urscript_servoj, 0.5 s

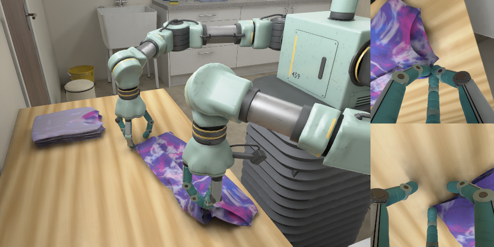R joints 90 23 -97 70 -121 105 68, 598 -168 18, -3 -6 -100, -57 82 -3, 54, tips 0 -35 146, 30 18 147, -31 18 147. L joints 89 41 -81 93 -132 121 100, 534 238 89, 0 0 -100, 0 100 0, 0, tips 0 6 148, 8 -7 147, -7 0 146. Torso joints 263. Base. Camera 731 632 509, -31 -82 -49, -93 36 0
servoj([1.5795, 0.4042, -1.7013, 1.2145, -2.1182, 1.8337, 1.1932]) # right
rq_move(158) # right
set_thumb([0.000, -0.035, 0.146]) # right
set_index([0.030, 0.018, 0.147]) # right
set_middle([-0.031, 0.018, 0.147]) # right
servoj([1.5553, 0.7181, -1.4158, 1.6203, -2.3073, 2.1173, 1.7466]) # left
rq_move(255) # left
set_thumb([0.000, 0.006, 0.148]) # left
set_index([0.008, -0.007, 0.147]) # left
set_middle([-0.007, 0.000, 0.146]) # left
set_torso([0.263])
set_base([0.000, 0.000, 0.0000])

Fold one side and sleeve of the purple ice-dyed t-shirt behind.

servoj([1.5776, 0.3885, -1.7077, 1.1799, -2.1185, 1.8311, 1.1755]) # right
rq_move(159) # right
set_middle([-0.030, 0.017, 0.146]) # right
rq_move(211) # left
set_thumb([0.000, -0.017, 0.132]) # left
set_index([-0.019, 0.011, 0.125]) # left
set_middle([0.019, 0.011, 0.126]) # left
